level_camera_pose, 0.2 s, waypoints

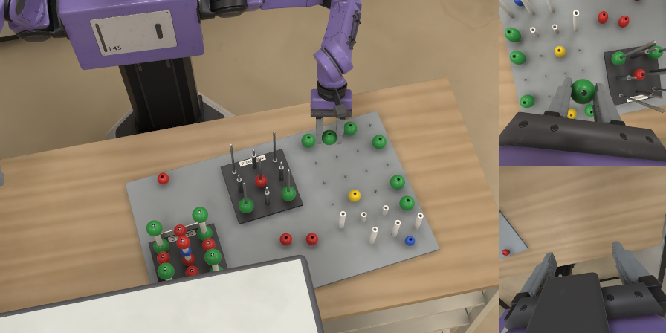R -664 1453 744, 0 100 0, -99 0 -13, 94. L 128 1576 908, -2 91 -42, -100 0 4, 36. Base. Camera 2542, -4 88 47, 100 4 0
R334863436500600500401500487094 L532894477498591458400500504036 B500500500

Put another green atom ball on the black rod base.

R334863436500600500401500488094 L515887479489591459404500528028
